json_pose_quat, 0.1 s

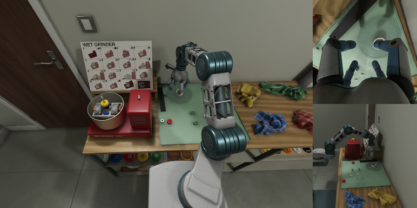R 667 13 128, -1 0 -100, 18 -98 -1, 72, tips 0 -46 157, 46 0 157, 0 45 157, -45 0 157. Base. Camera 15 163 776, 62 0 -79, -1 -100 0
{"arm": {"position": [0.667, 0.013, 0.128], "rotation": [0.002, -0.996, -0.089, 0.005], "gripper": 0.072, "thumb": [0.000, -0.046, 0.157], "index": [0.046, 0.000, 0.157], "middle": [0.000, 0.045, 0.157], "ring": [-0.045, 0.000, 0.157]}, "base": [0.000, 0.000, 0.000]}

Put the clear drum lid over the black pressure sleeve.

{"arm": {"position": [0.699, -0.011, 0.095], "rotation": [0.002, -0.997, -0.075, 0.000], "ring": [-0.046, 0.000, 0.157]}}
